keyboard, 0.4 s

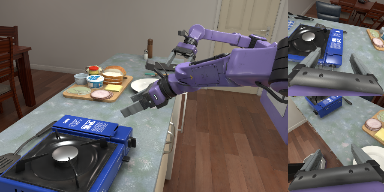R 172 313 1111, -49 72 -50, -73 -3 68, 94. L -27 329 687, -80 57 21, 25 0 97, 94. Camera 522, 2 39 92, 100 -5 0

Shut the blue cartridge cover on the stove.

L> d6 r3 s1
